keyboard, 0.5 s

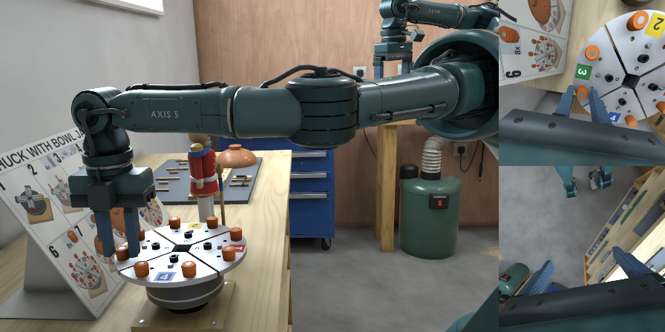R 387 120 1187, 0 100 0, -79 0 -61, 110. L -210 277 590, 0 100 -1, 99 0 -14, 30. Base. Camera 403, -1 26 97, 100 6 0

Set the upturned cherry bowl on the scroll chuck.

L> d39 r25 w14 e3 z34
